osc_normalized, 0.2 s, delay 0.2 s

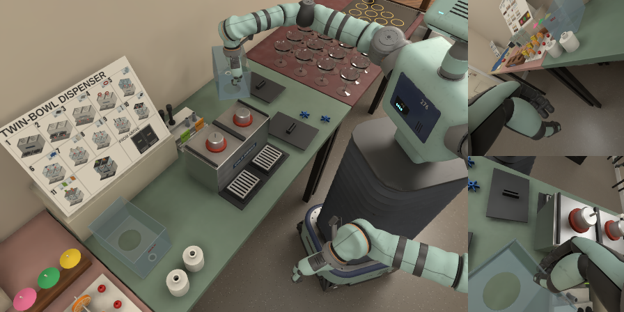R 531 -429 997, -1 -46 -89, 3 89 -46, 2, tips 14 32 104, 18 47 105, 3 47 105. L 542 319 923, 0 1 -100, -100 -9 0, 15, tips 13 -25 105, 18 -53 105, 4 -53 105. Base. Camera 806 558 1807, -17 -60 -78, -97 26 1

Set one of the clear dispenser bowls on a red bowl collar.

[-0.003, 0.020, 0.080, -0.011, 0.006, -0.239, 1.00, 0.000, 0.000, 0.000, 0.000, 0.000, 0.000, 0.000, 0.000, 0.000, 0.000, 0.000, 0.000, 0.000, 0.000, 0.000, 0.63, 0.000, 0.000, 0.000, 0.000, 0.000, 0.000, 0.000, 0.000, 0.000, 0.000, 0.000, 0.000]
